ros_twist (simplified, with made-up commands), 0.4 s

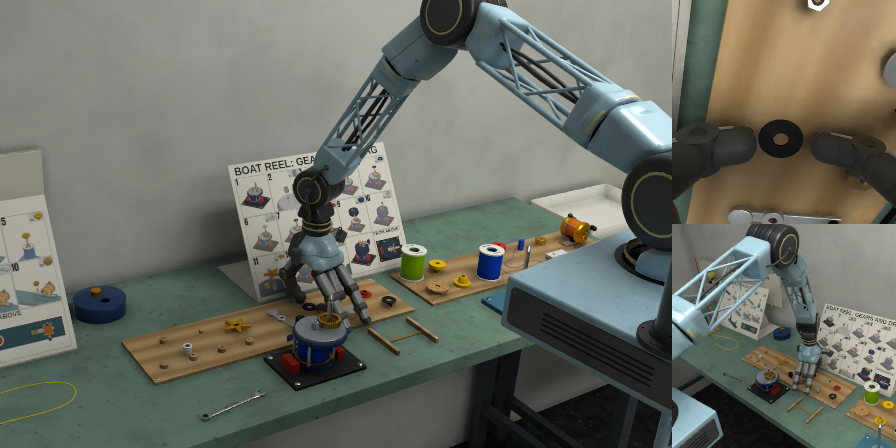R 787 48 3, 0 1 -100, -99 -15 0, 36, tips 0 -31 158, 30 124 157, 0 28 159, -30 124 157. Base. Camera -475 1153 926, 68 -62 -40, -65 -75 7

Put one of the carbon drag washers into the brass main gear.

twist: {linear: {x: 0.000, y: 0.000, z: 0.000}, angular: {x: 0.00, y: 0.00, z: 0.00}}
gripper: {position: 0.027}
thumb: {thumb_x: 0.000, thumb_y: 0.014, thumb_z: 0.000}
index: {index_x: 0.000, index_y: 0.000, index_z: 0.000}
middle: {middle_x: 0.000, middle_y: -0.011, middle_z: 0.000}
ring: {ring_x: 0.000, ring_y: 0.000, ring_z: 0.000}
cmd_vel: {linear: {x: 0.000, y: 0.000}, angular: {z: 0.000}}
